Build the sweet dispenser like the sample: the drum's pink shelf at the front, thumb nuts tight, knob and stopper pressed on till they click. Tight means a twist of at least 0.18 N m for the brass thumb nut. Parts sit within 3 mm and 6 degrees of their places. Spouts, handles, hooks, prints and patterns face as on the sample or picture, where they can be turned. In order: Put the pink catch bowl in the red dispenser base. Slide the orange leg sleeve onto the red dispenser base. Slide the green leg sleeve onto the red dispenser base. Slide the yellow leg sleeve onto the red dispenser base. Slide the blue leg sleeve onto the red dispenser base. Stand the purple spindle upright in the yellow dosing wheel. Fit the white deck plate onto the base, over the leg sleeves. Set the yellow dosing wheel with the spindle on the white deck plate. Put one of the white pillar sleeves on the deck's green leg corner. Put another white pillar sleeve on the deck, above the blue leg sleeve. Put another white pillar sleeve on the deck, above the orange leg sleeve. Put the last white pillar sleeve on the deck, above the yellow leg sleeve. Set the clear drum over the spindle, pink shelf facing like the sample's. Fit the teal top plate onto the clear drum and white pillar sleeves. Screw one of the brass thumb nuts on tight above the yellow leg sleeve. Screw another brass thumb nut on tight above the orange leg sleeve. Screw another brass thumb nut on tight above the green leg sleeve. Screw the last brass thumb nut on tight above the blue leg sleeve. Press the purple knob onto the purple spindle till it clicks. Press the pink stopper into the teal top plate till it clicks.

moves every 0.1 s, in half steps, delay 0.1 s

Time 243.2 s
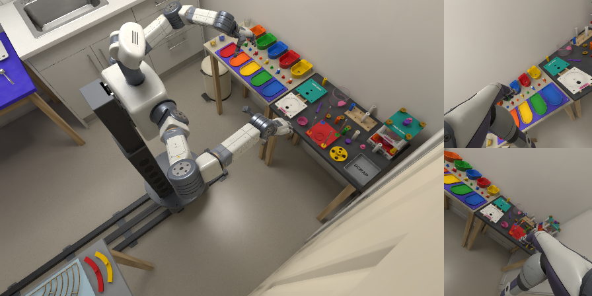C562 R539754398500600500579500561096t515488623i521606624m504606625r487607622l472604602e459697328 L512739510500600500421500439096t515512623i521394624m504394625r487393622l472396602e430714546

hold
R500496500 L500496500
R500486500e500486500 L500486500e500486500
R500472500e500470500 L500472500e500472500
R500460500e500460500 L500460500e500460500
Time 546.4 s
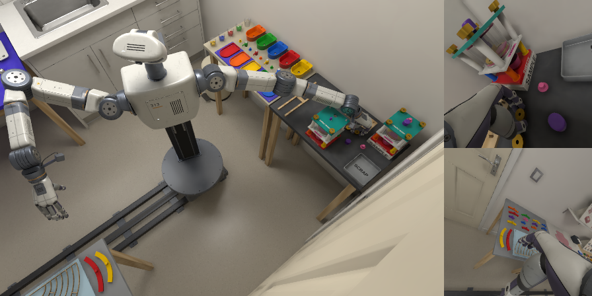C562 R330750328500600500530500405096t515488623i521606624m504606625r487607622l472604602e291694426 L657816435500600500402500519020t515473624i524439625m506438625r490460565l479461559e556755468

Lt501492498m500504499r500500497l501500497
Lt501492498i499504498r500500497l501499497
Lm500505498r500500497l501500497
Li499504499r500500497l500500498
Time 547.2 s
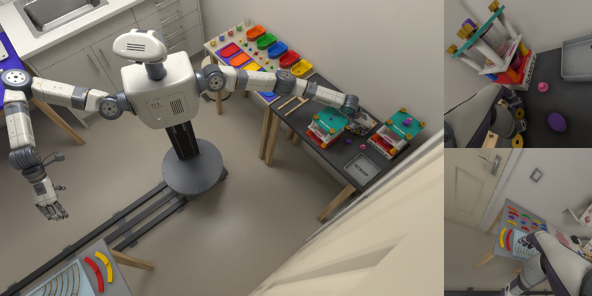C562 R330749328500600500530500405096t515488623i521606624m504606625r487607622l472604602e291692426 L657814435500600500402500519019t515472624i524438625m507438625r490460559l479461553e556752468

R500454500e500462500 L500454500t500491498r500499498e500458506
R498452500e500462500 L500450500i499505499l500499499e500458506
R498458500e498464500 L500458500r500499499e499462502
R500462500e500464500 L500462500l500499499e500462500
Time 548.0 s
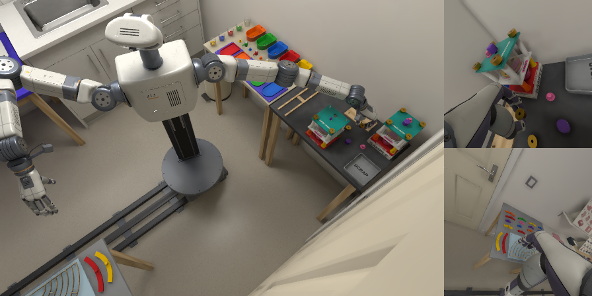C562 R330731328500600500530500405096t515488623i521606624m504606625r487607622l472604602e291675426 L657797435500600500402500519019t515472624i523439626m507438625r490458556l478459551e556735469

R500464500e500462500 L500464500e500464500
R500466500e500464500 L500466500e500464500
R500466500e500466500 L500464500e500464500
R500466500e498464499 L500464500e500464500
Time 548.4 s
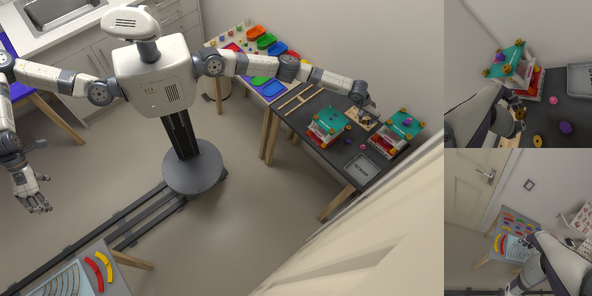C562 R330723328500600500530500405096t515488623i521606624m504606625r487607622l472604602e291667426 L657789435500600500402500519019t515472624i523439626m507438625r490458556l478459551e556727469

R500474500e500462498 L500474500e499468494
Re500476498 Le498482492
hold
hold
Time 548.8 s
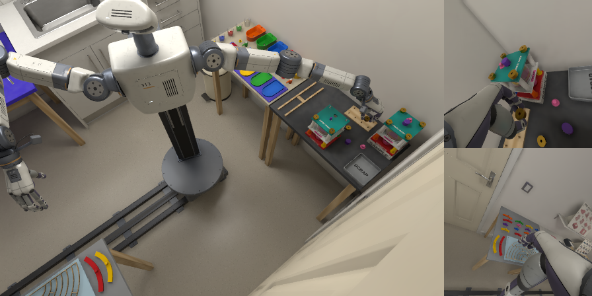C562 R330719328500600500530500405096t515488623i521606624m504606625r487607622l472604602e291662426 L657785435500600499402500519019t515472624i523439626m507438625r490458556l478459551e556723467

L500498500
hold
R498498500
L496492501500496500500
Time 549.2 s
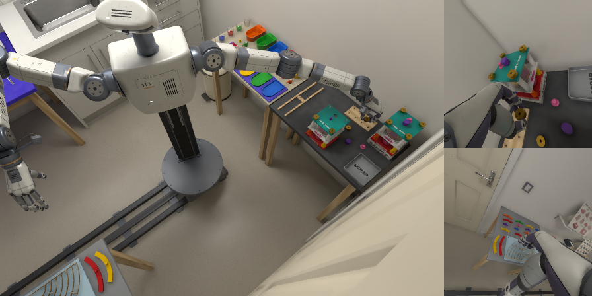C562 R330719328500600500530500405096t515488623i521606624m504606625r487607622l472604602e291662426 L657785435500600500402500519019t515472624i523439626m507438625r490458556l478459551e556723468

L489484499500490500500
L481474497500484500500
L472466497500478500500
L467460498500472500500t501489497i500505498m499506497r500499500
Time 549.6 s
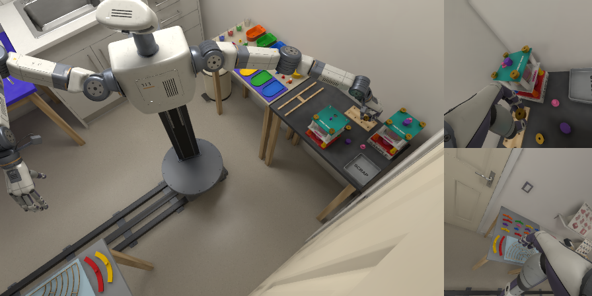C562 R330719328500600500530500405096t515488623i521606624m504606625r487607622l472604602e291662426 L654781435500600500400500509019t515472624i523439626m507438625r490458556l478459551e556718476

L462456495500468500500t501488497
L457460492500466500500e501452529
L454468491499468502500e494486524
L449478494499466502500
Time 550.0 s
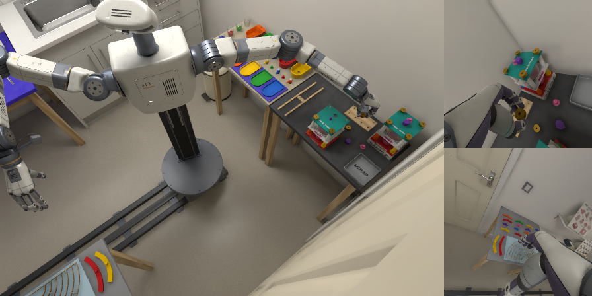C562 R330719328500600500530500405096t515488623i521606624m504606625r487607622l472604602e291663426 L645772433501600500401501486018t515472624i524439625m506438625r490457556l478459551e556710483

L445486495500466502500
L448496497500468502500
L451500496500472500500
L464512497500478500500
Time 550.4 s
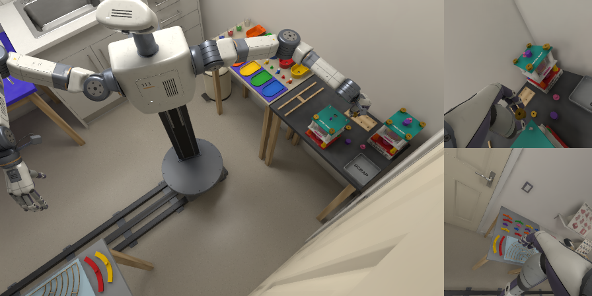C562 R330719328500600500530500405096t515488623i521606624m504606625r487607622l472604602e291663426 L634769432501600500407500463018t515472624i524439625m506438625r490457556l478459551e555713486

L481520499500486502500
L494516500
L498506499500498502500
hold
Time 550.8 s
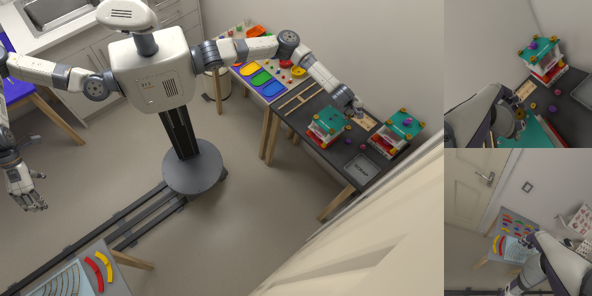C562 R330719328500600500530500405096t515488623i521606624m504606625r487607622l472604602e291663426 L630773432500600500411500455018t515472624i524439625m506438625r490457556l478459551e555713485

hold
L500500502
L502504501
L504508501
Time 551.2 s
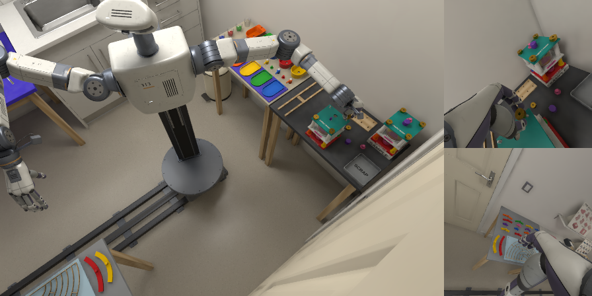C562 R330719328500600500530500405096t515488623i521606624m504606625r487607622l472604602e291663426 L630773432500600500411500454018t515472624i524439625m506438625r490457556l478459551e555713485

L504508499
L502510500
L500510500
L498510500e501496498
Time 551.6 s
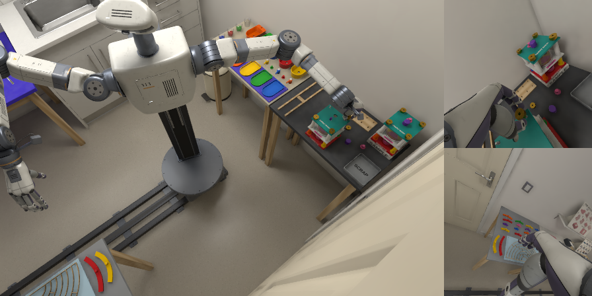C562 R330719328500600500530500405096t515488623i521606624m504606625r487607622l472604602e291663426 L631775432500600500411500454018t515472624i524439625m506438625r490457556l478459551e555712484

L500510500e501494498
L500510500e501496498
L500510500
L500510500
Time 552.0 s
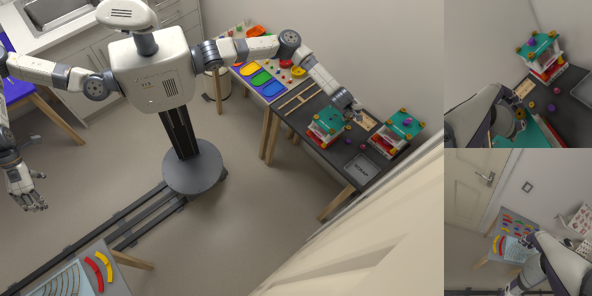C562 R330719328500600500530500405096t515488623i521606624m504606625r487607622l472604602e291662426 L630777432500600500411500454018t515472624i524439625m506438625r490457556l478459551e556712484

hold
hold
L500502500500502500500
L500502500500518500500m500505499
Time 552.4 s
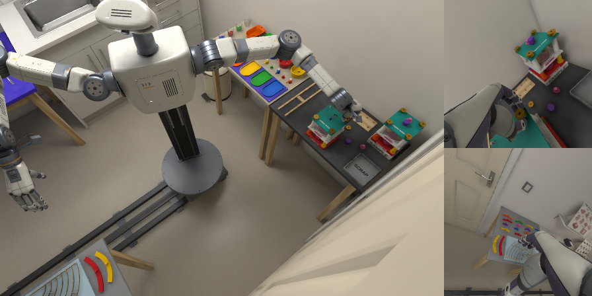C562 R330719328500600500530500405096t515488623i521606624m504606625r487607622l472604602e291662426 L630778432500600500411500455018t515472624i524439625m506438625r490457556l478459551e556712484

L500502498500540500500
L500502498500564500500
L500502500500582500500
L500502500500590500500t501490497
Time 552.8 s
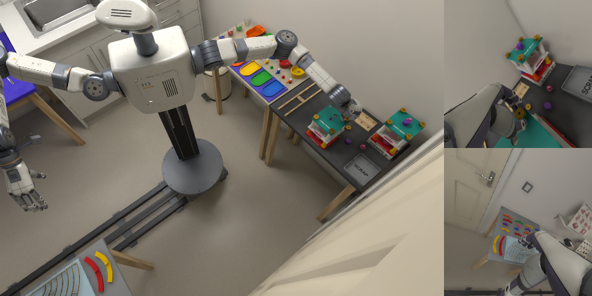C562 R330719328500600500530500405096t515488623i521606624m504606625r487607622l472604602e291662426 L630778432500600500401500488018t515472624i524439625m506438625r490457556l478459551e550719492

L500502500500590498500e475514539
L500502500498584499500
L498502500500576500500e496496509
L500502500500574500500
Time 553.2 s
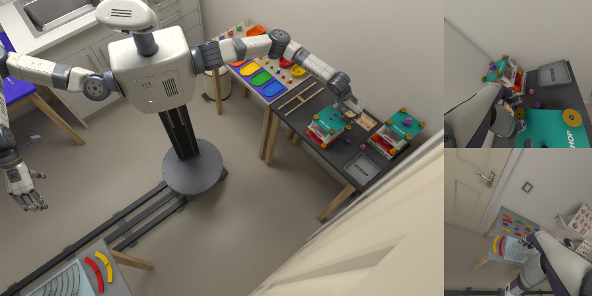C562 R330719328500600500530500405096t515488623i521606624m504606625r487607622l472604602e291663426 L630778432500600500417500556018t516472624i524438625m506438625r490457556l478459551e547721498

L500502500500574500500
L498502500500572500500
L498502500500562500500t499490497m500504498
L498502500500548500500
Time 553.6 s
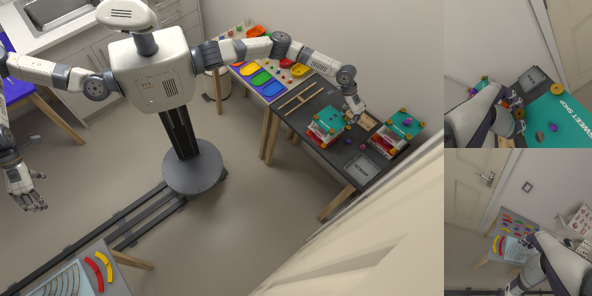C562 R330719328500600500530500405096t515488623i521606624m504606625r487607622l472604602e291663426 L630778432500600500450500587018t516472624i524438625m506439625r490457556l478459551e550722492

L498502500500528500500
Lt499490498
hold
hold
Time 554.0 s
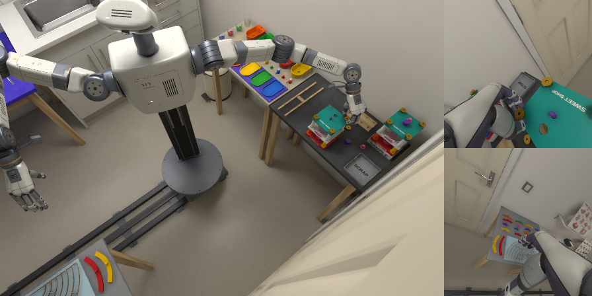C562 R330719328500600500530500405096t515488623i521606624m504606625r487607622l472604602e291662426 L630778432500600500466500594018t514472624i524438625m506438625r490457556l478459551e551721489

L503500503500498500500t500495499i499503499m500503499
L505498505500492500500t501500500i500501500m500501500
L505500505500474500500t500502500i500498500m500498500
L503500503502456500500t500504500i500496500m500496500
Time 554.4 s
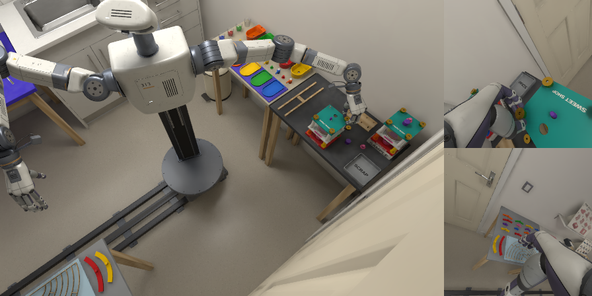C562 R330719327500600500530500405096t515488623i521606624m504606625r487607622l472604602e291663426 L630778432500600500461500592020t515472624i525437626m506437625r490457556l478459551e550722491

L501500504500440500500t500506500i500493500m500493500r500501502l500501501e484486541
L499500502500430500500t500503500i499493500m500493500r500500504l501503503e484500533
L498500500500424500500i499494499m500496500r500501503l501502505e480530517
L500498498498420499500i499499500r500502506e479556499
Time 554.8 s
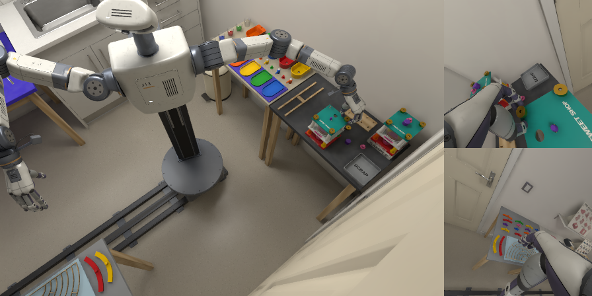C562 R330719328500600500530500405096t515488623i521606624m504606625r487607622l472604602e291662426 L630778433500600501424499565032t515477624i524429625m506430625r490458559l478461553e547723497

L500498498500416498500r500502505e487558481
L500500498500408500500r500501505l500499503
L500500500500400500500r500500502
L500500500502398500500r500500502l500500502
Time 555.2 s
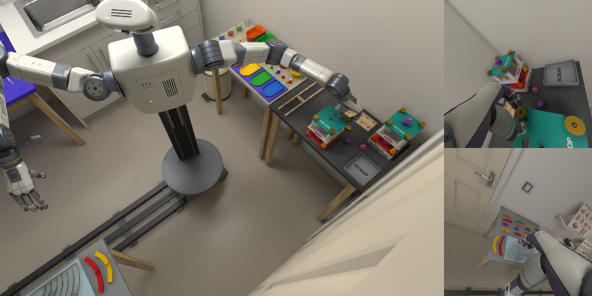C562 R330719328500600500530500405096t515488623i521606624m504606625r487607622l472604602e291662426 L630778433500600499400500506032t515477624i524429626m506429625r490460565l478460557e546731492

L500500500502398500500
L500498500502406500500l500500501
L498498500500414502500l501500501e529488420
L498500500500422502500t500496500i500506500m500505500e524486424
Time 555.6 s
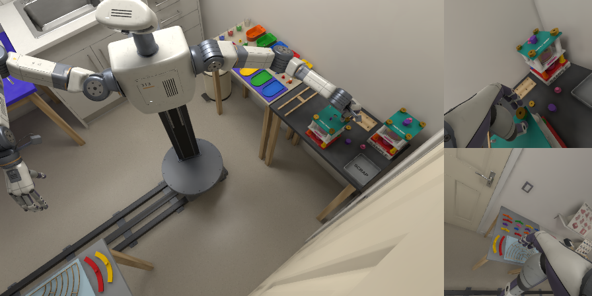C562 R330719328500600500530500405096t515488623i521606624m504606625r487607622l472604602e291662426 L630778432501600500421500439032t515477624i524429626m506429625r490460566l478461559e553729476

L500498502500436500500
L500498500500456500500t500496500i500506500m500505500
Lt500497500i500506500m500505500
L500500500502508500500t500496500i500506500m500505500
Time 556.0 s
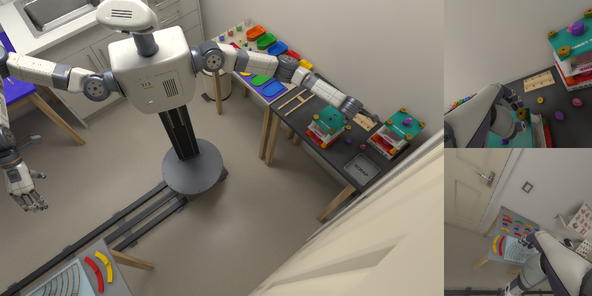C562 R330719328500600500530500405096t515488623i521606624m504606625r487607622l472604602e291663426 L630778432500600499452500412023t515473624i524436626m506435625r490460566l479461559e554730465

L500500502500532500500t500501500i500501500m500505500
L500500502500552502500m500505500
L500502500500568502500m500505500e487494571
L500500498498576500500m500505500e473524566
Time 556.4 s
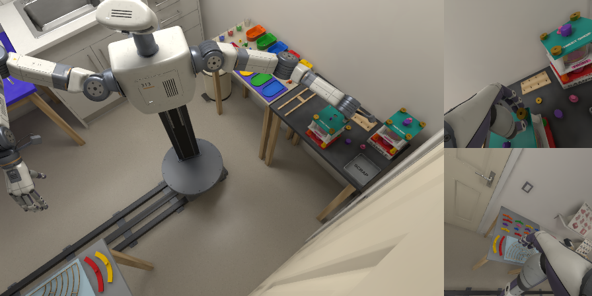C562 R330719328500600500530500405096t515488623i521606624m504606625r487607622l472604602e291663426 L630778433500600501429500429020t515474624i524436626m506441626r490460566l479461559e553728477

L500500500498584500500t500496500i500504499m500501499e463540565
L502500500500596500500t501492499i499507498m500502498r500500498l500500499
L503500497500602498500t501488497i499509497m500503497r500500497l500500497
L501500498498600499500m500504498
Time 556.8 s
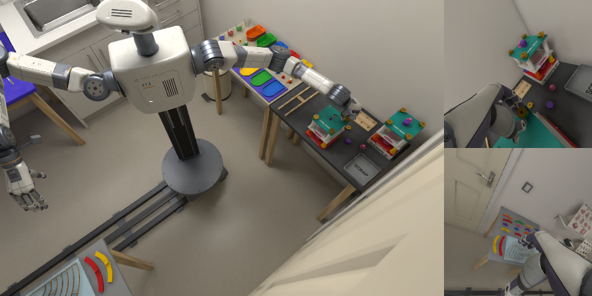C562 R330719328500600500530500405096t515488623i521606624m504606625r487607622l472604602e291663426 L630778433499600501401499488016t515471624i524436626m506443625r490460565l479461559e546733491

L501500498498594500500i499510498r500500497l501500497
L501498496500590500500m500504499r500500497
L499498496498586500500r500500497l501499498
L499500496498586500500i498510497r500500497l500500498
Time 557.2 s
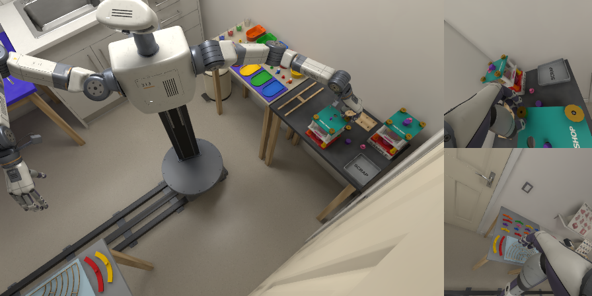C562 R330718328500600500530500405096t515488623i521606624m504606625r487607622l472604602e291663426 L631778433500600501416499554014t515470624i525436626m506444625r490460562l479460555e545732494

L499500496498582500500
L497500497500572500500t502491498r500499497l500500498
L496500499500556500500
L496498499500532502500
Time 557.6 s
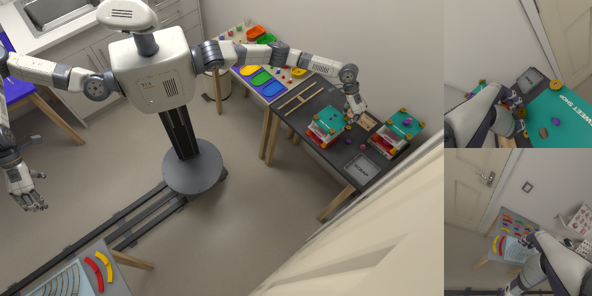C562 R330719328500600500530500405096t515488623i521606624m504606625r487607622l472604602e291663426 L631778432501600500462501592014t515470624i525437626m506444625r490459558l479460552e549729487

Lr500499498l500499499
L494500501500502502500
hold
Lr499498499l500499499
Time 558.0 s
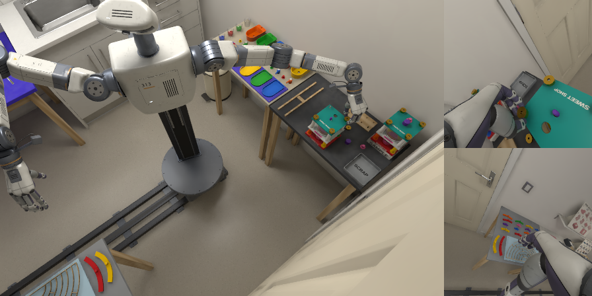C562 R330719328500600500530500405096t515488623i521606624m504606625r487607622l472604602e291663426 L632778432501600500466501594014t515470624i525437626m506444625r490458556l478458551e550728486

L498498500500500500500
hold
hold
hold
L498498500500500500500
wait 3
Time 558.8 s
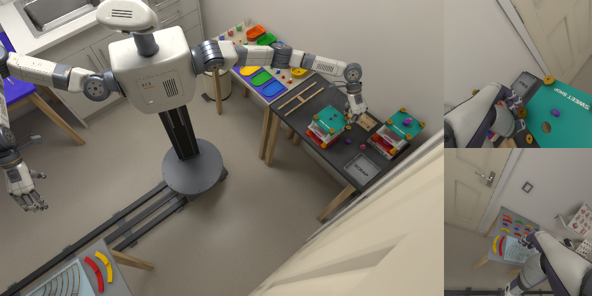C562 R330719328500600500530500405096t515488623i521606624m504606625r487607622l472604602e291663426 L632778432502600500466501594014t515470624i525437626m506445625r490457556l478458551e550728486

hold
L496500501500496502500t501495499i499504499m500501499
L494500501501490504500t500501500i500499500m500499500
L494500501501474504500t500502500i500498500m500498500
L494500501500456502500t500505500i500496500m500496500
L494500501500438500500t501509500i499492499m500487500r500502502l500501502e472522538
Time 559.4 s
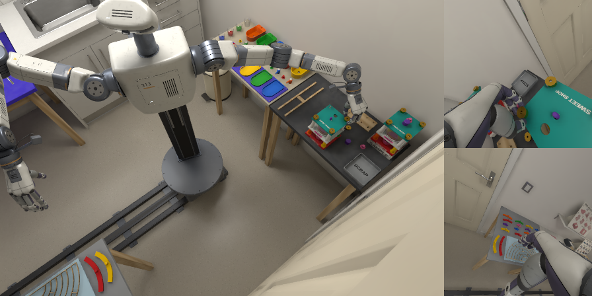C562 R330719328500600500530500405096t515488623i521606624m504606625r487607622l472604602e291663426 L631778432500600500454500589019t515472624i525435626m506442625r490457556l478458551e548730490

L496500501500422500500t500507500m500486500r500501504l500501503
L498500500500416498500t500501500i499497499m501488500r500503504l501502506
L500500498500414498500i500501500m501497500r500501506l501501504
L500500498498414500500m500501500r500501503l500500502
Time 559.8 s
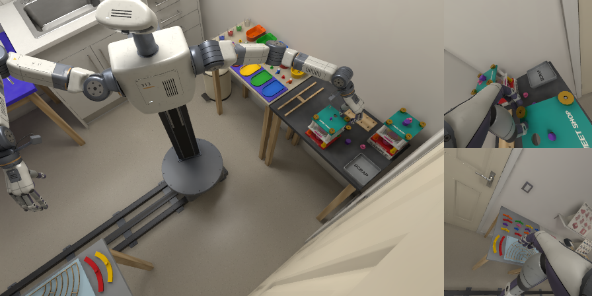C562 R330719328500600500530500405096t515488623i521606624m504606625r487607622l472604602e291663426 L630778433500600500413500550035t515478624i524428625m506427625r490460560l478460555e544732495

L500500498498406500500i500501500r500500502l500500502
L500500500500400500500r500500502
L500498500502398500500m500501500
L500498500502400500500r500500502l501500501
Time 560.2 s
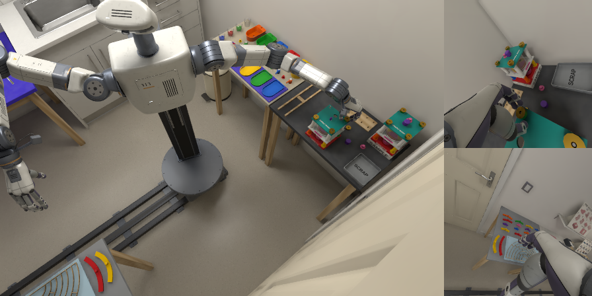C562 R330719328500600500530500405096t515488623i521606624m504606625r487607622l472604602e291663426 L630778433500600500404500472032t515477624i524430625m506429625r490460564l478460558e548733486

L500500498500408500500r500500502l501500501e530488422
L500500500500414500500t500499500i500502500m500502500l501501502e528482423
L500498502500426500500t500496500i500505500m500504500
L500498502500442502500i500505500m500504500
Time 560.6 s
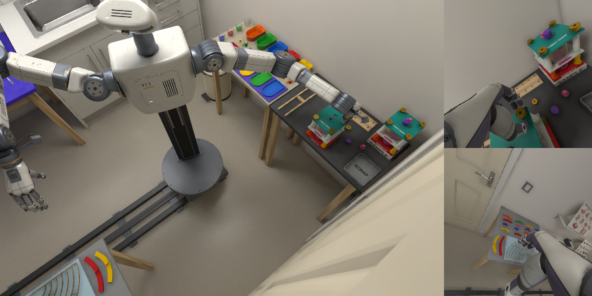C562 R330719328500600500530500405096t515488623i521606624m504606625r487607622l472604602e291663426 L630778432501600500435500424031t515476624i524431625m506431625r490460566l479461559e553731470

L498502499500466502500t500496500i500505500m500504500
Lt500501500i500505500m500504500
L500500500500516500500i500505500m500504500
L500500502500538500500i500505500m500504500
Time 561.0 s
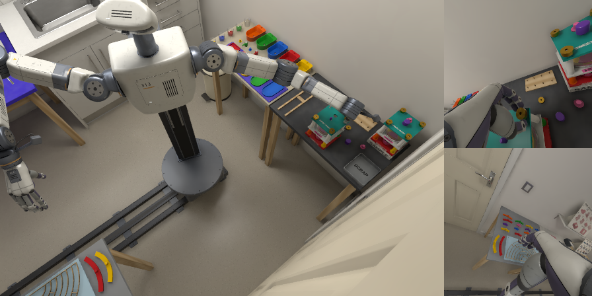C562 R330719327500600500530500405096t515488623i521606624m504606625r487607622l472604602e291663426 L630778432500600500451500413023t515474624i524437626m506436625r490460566l479461560e553732466

L500500500500560500500i500501500m500504500e488498569
L500502498500578500500m500504500e478514576
L500500500500590500500i499500499m500504500
L500500500500596500500t500498500i499504499m501500500e469508580
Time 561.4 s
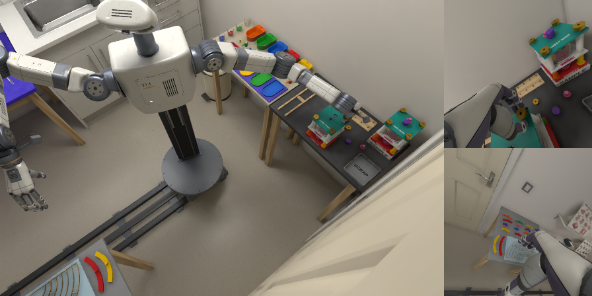C562 R330719328500600500530500405096t515488623i521606624m504606625r487607622l472604602e291663426 L630778433500600500415500447022t515475624i524437626m506441625r490460566l479461560e550732482

L502500500498598500500t501493499i499506499m500501499r500500499l500500499
L502500500498600500500t501489498i499509498m500503498r500500497l500500497
L500500498500598500500t501489498m500504498l501500497
L500500498500592500500t501491498i499509497m500504498r500500497
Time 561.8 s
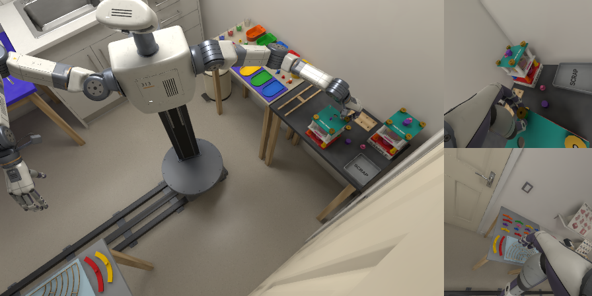C562 R330718328500600500530500405096t515488623i521606624m504606625r487607622l472604602e291662426 L631778433500600500401500517017t515471624i524437626m506441625r490460564l479461558e544733494

L500500498500588500500t501491498i498511497m500506498r500500497l501499497
L498500499498586500500t501491498
L498500499498584500500r500500497l500500498
L498500499500576500500r500499497l500500498
